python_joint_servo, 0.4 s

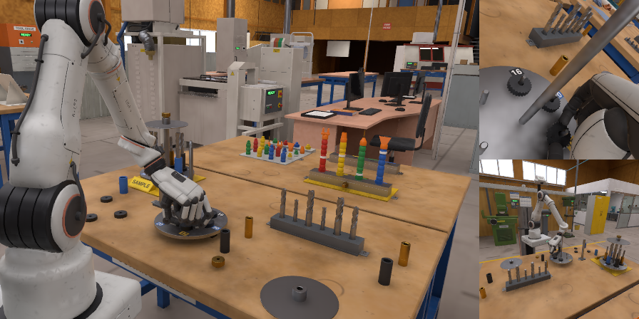R joints -12 18 124 -65 63 114, 517 -43 30, 0 0 -100, 9 -100 0, 18, tips 25 40 154, 25 93 156, 9 64 89, -14 61 79, -31 59 72. Torso joints 496. Base. Camera -402 -498 539, 91 30 -28, 32 -95 3
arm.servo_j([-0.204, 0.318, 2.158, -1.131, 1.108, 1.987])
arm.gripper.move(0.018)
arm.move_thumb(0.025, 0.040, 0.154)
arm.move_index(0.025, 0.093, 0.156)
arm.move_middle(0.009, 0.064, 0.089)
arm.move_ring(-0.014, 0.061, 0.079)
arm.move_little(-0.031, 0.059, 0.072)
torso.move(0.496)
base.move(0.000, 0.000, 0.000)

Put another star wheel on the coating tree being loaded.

arm.servo_j([-0.205, 0.323, 2.161, -1.133, 1.101, 1.997])
arm.gripper.move(0.003)
arm.move_thumb(0.026, 0.047, 0.152)
arm.move_index(0.026, 0.085, 0.153)
arm.move_middle(0.009, 0.064, 0.090)
arm.move_ring(-0.014, 0.062, 0.079)
